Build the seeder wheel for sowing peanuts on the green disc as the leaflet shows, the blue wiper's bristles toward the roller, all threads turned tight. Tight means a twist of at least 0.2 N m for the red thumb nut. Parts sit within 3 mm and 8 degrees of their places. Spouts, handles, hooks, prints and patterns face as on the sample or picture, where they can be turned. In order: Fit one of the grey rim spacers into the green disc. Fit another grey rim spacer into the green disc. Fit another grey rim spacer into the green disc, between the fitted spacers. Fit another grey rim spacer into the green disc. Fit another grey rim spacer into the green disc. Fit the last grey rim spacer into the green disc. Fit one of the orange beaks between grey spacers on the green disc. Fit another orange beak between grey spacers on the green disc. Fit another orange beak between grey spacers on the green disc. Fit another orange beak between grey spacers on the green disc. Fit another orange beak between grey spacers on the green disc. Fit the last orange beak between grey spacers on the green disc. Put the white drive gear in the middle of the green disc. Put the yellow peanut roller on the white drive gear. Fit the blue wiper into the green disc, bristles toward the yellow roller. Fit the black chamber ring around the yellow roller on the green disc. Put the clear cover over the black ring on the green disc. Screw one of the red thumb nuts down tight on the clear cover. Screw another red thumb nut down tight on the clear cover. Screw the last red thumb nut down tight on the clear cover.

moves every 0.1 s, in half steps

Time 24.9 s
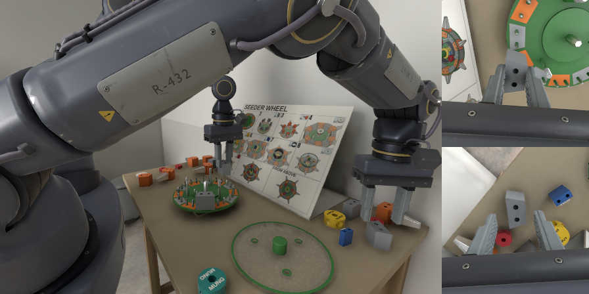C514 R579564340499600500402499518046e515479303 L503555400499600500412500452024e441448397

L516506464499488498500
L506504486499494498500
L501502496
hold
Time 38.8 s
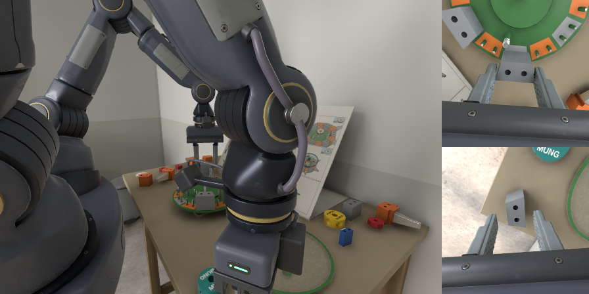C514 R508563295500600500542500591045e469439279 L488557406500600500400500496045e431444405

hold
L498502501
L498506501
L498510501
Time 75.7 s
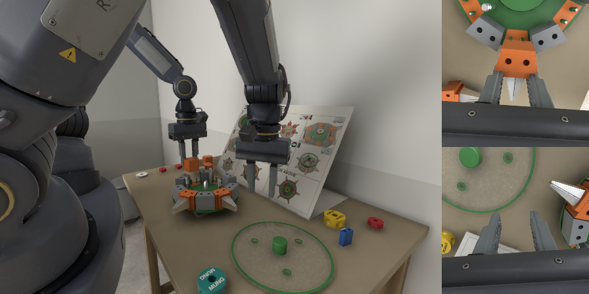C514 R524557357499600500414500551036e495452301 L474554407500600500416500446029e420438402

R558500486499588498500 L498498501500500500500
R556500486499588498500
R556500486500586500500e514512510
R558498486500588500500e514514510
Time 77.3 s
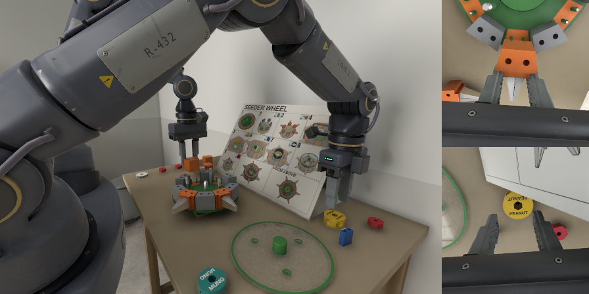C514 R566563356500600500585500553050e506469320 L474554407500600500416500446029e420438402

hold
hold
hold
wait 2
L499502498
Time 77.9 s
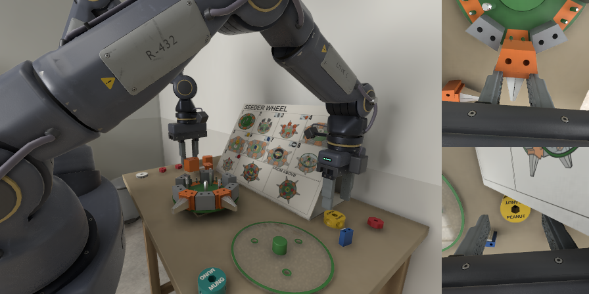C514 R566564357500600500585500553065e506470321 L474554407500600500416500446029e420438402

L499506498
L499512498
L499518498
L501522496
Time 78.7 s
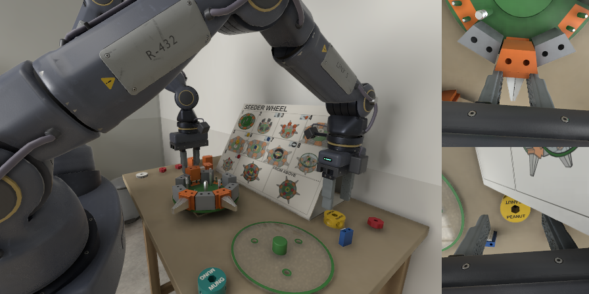C514 R566564357500600500585500553065e506470321 L475561406500600500416500446029e426441402

L497514499
L498516501
L498516501
hold
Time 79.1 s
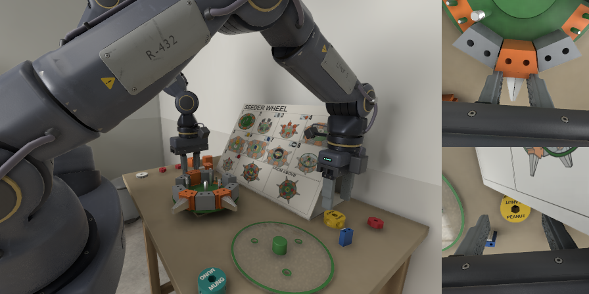C514 R566564357500600500585500553065e506469321 L475565406500600500416500446029e429442402

hold
hold
L497500499500500500510
L497500499500500500507
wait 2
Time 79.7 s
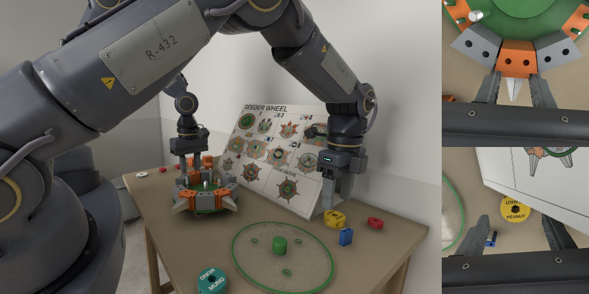C514 R566564357500600500585500553065e506470321 L475565406500600500416500446036e429442402

hold
L500494500
L500488500
L498478501
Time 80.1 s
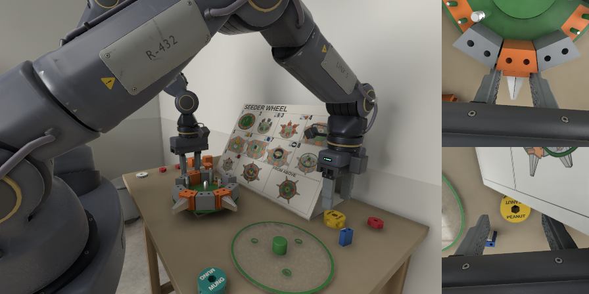C514 R566564357500600500585500553065e506470321 L475564406500600500416500446036e429442402

L498470501
L498472501
L497478503
L495486516
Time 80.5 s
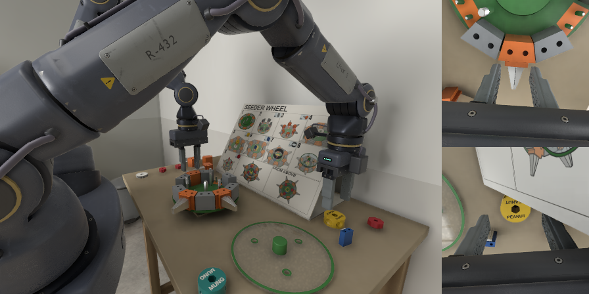C514 R566564357500600500585500553065e506470321 L475558407500600500416500447036e424440402

L493494536500498500500
L488498567500494500500e491506537
L484500593500494500500
L479500612500494500500
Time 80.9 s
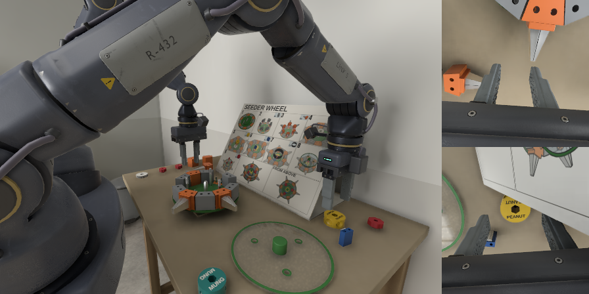C514 R566564357500600500585500553065e506470321 L472558423499600500417499444036e422441408

L478498621500492500514
L476498623501490497500
L478500621502492499500
L478506622500492500500
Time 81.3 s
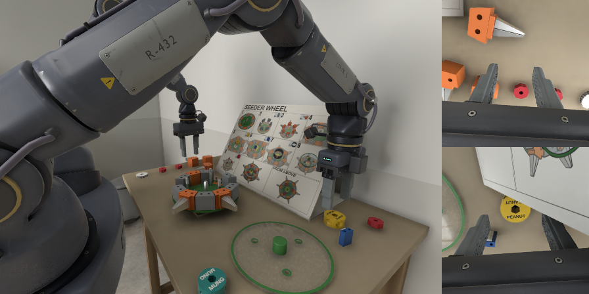C514 R566563357500600500585500553065e506470321 L469558449500600500421500439049e420444418

L481512617500492500500
L482518600502494499500
L485522578502496499500
L490518547502496499500
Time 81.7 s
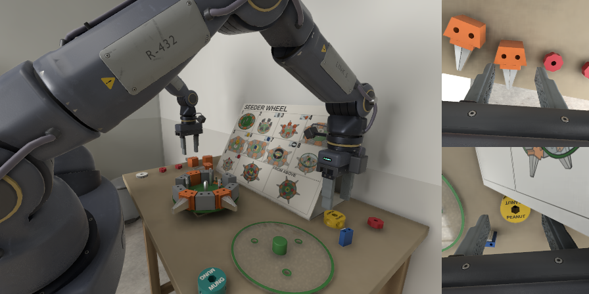C514 R566563357500600500585500553065e506469321 L466563469500600500424500435050e423450428

L495510525
L498502507
hold
L499498498500500500500
hold
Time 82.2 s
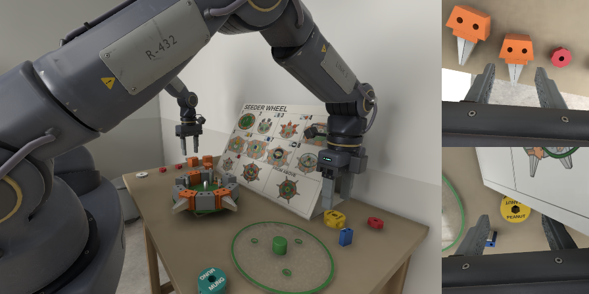C514 R566563357500600500585500553065e506469321 L465564471500600500424500435050e424452430

hold
L497502499
L497506499
L499516498
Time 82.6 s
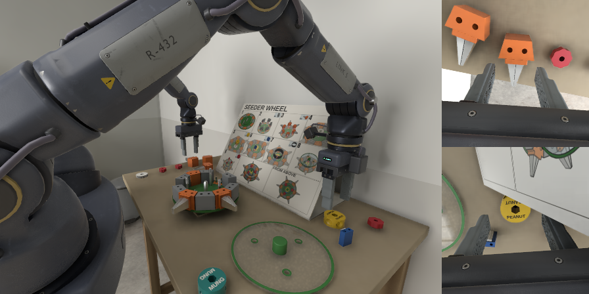C514 R566563357500600500585500553065e506469321 L465564471500600500424500435050e424452430

L499528498
L497534499
L497532499
L499522498
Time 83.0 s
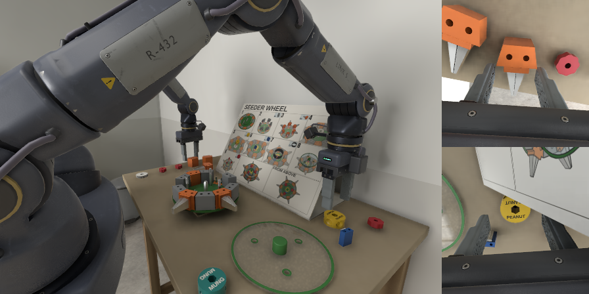C514 R566564357500600500585500553065e506469321 L465571471500600500424500435050e427455432

L499510498
L499502498
hold
L499498498500500500460
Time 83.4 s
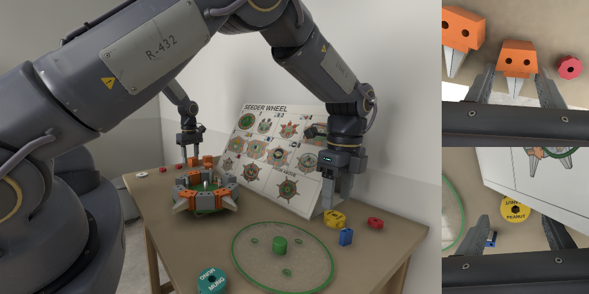C514 R566563357500600500585500553065e506469321 L465573471500600500424500435050e428456433

L499498498500500500460
L497498499500500500460
L497498499500500500460
hold
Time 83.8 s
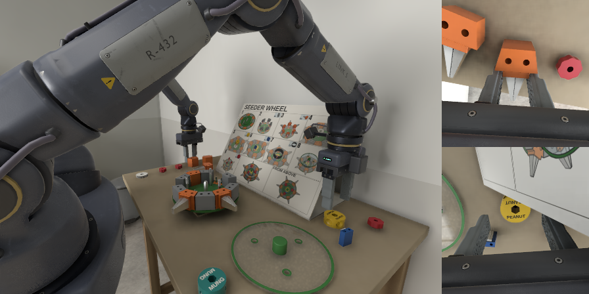C514 R566563357500600500585500553065e506469321 L465572471500600500424500435029e428456433

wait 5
L499490498
L502478493500504500500
L512454477500512500500
L524434457500522500500
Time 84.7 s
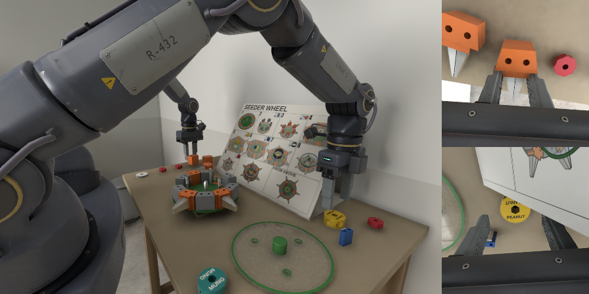C514 R566563357500600500585500553065e506469321 L466568469500600500422500438029e426454431

L540424428500538500500
L554428407500552500500
L562446392500558500500
L565468387500560500500
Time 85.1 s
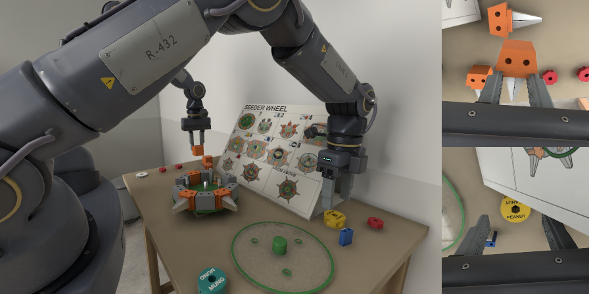C514 R566563357500600500585500553065e506469321 L477554451500600500405500468029e423446421

L567486386500562500500e522500478
L567496386500564500500
L568498384498564501500
L563498389497560499500
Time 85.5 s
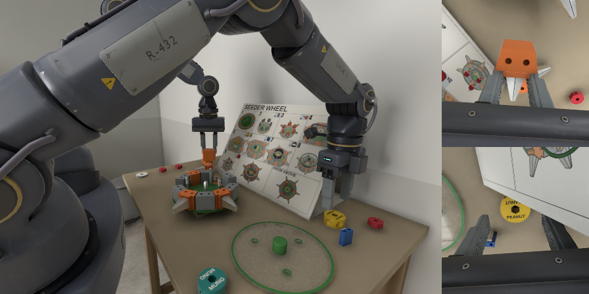C514 R566564357500600500585500553065e506470321 L491552426499600500401499514029e429447416

L555502403499552498500
L543504423499542498500
L527506452500526500500
L514506477500514500500
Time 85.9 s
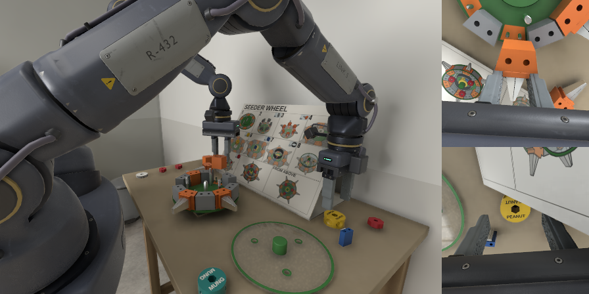C514 R566564357500600500585500553065e506469321 L500553409500600500410500544029e436449411

L504504492
L499500498
hold
hold
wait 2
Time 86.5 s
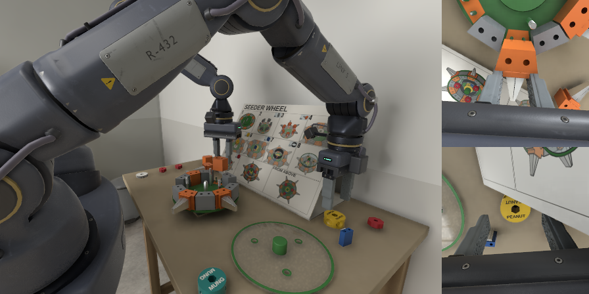C514 R566564357500600500585500553065e506469321 L501554408500600500411500546029e437450410

L497498503
hold
hold
L497498499
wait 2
L497500499
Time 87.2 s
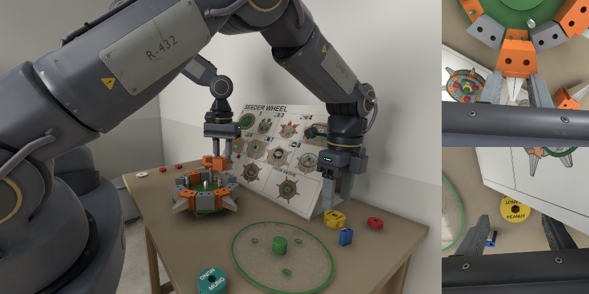C514 R566564357500600500585500553065e506470321 L501554409500600500411500546029e437450411

L497506499
L497512499
L497518499
L496522495
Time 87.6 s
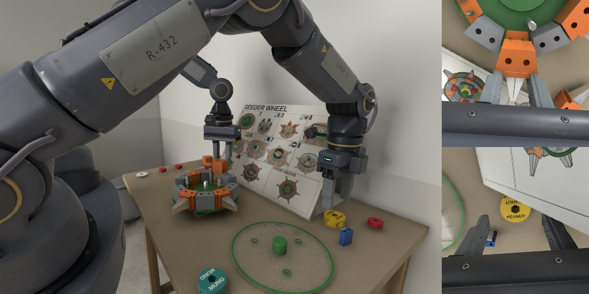C514 R566564357500600500585500553065e506470321 L501557408500600500411500546029e438450411

L494522494
L494518496
L497514499
L499514498
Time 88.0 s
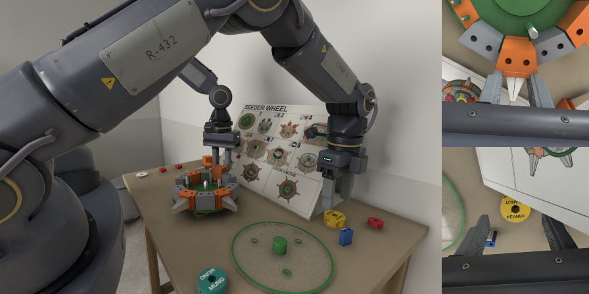C514 R566564357500600500585500553065e506469321 L500561408500600500411500546029e440452410

L497514499
L498514501
L498514501
L497510499
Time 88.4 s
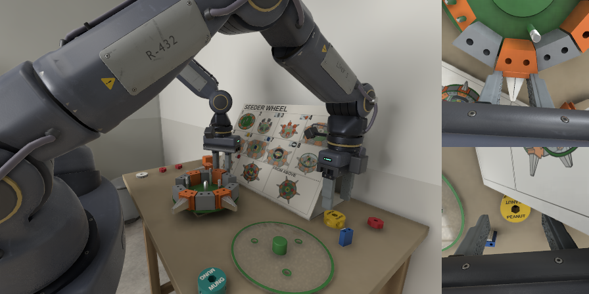C514 R566564357500600500585500553065e506469321 L500565408500600500411500546029e442453410

hold
hold
L497500499500500500510
L497500499500500500507
hold
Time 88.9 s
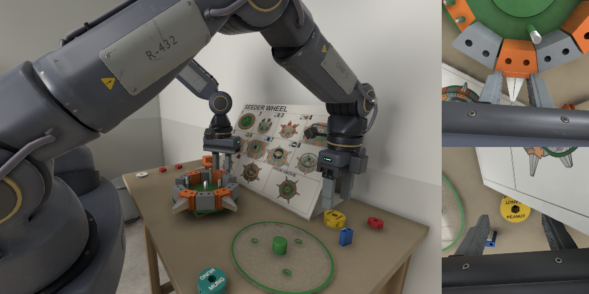C514 R566564357500600500585500553065e506470321 L500565408500600500411500546035e442453410

hold
hold
L500498500
L500492500
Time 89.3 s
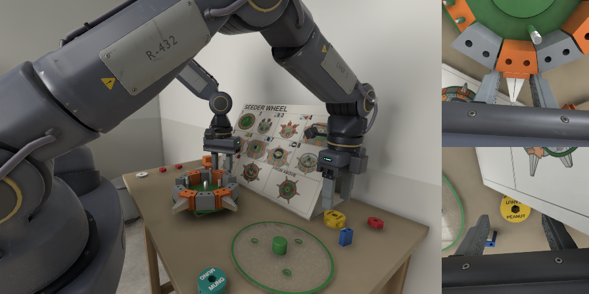C514 R566564357500600500585500553065e506470321 L500565408500600500411500546036e442454410

L498482501
L498466501
L497446499
L494444506500504500500
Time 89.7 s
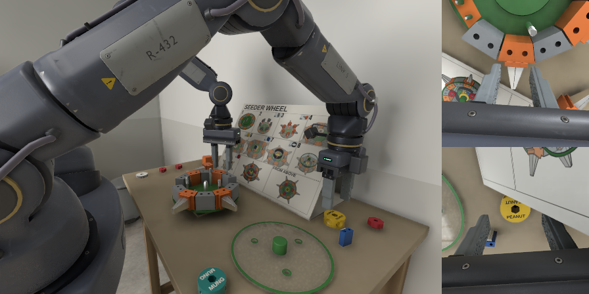C514 R566564357500600500585500553065e506469321 L500557408500600500412500547036e439451410

L487462519500510500500
L474482544500520500500
L457494570500536500500
L445504589500546500514
